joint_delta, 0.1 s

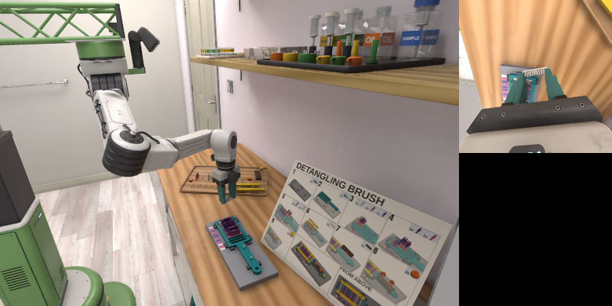R joints 90 75 -114 128 64 -81 111, 670 -204 95, 0 0 -100, 93 37 0, 38. Torso joints 535. Base. Camera 412 -997 620, 30 87 -38, 94 -34 -4

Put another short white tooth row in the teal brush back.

R545511510457515514482494 B500500500
